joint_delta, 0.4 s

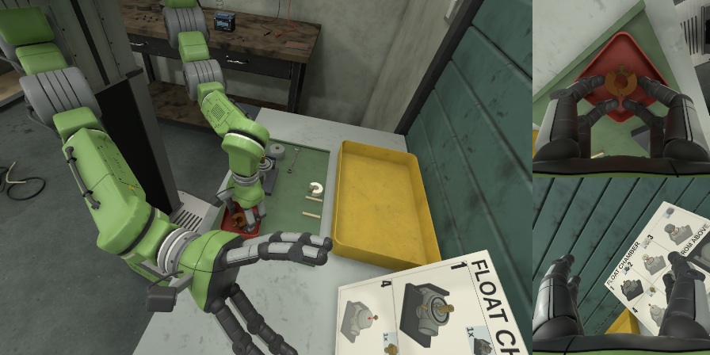R joints 25 -34 96 22 123 -31 37, 671 -358 293, 99 -1 11, 9 -59 -80, 126, tips 18 -74 147, 18 74 147, -18 74 147, -18 -74 147. L joints -39 16 32 52 136 125 150, 472 -119 32, 0 0 -100, -90 43 0, 43, tips 19 28 146, 18 -30 147, -18 -10 142, -18 9 142. Torso joints 727. Base. Camera 657 -460 591, -26 64 -72, 90 43 7

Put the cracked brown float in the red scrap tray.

R500499500500500500500500t500500500i500500500m500500500r500500500 L500489547504459565459499t500500500i500500500m500501500r500500500 B500500500
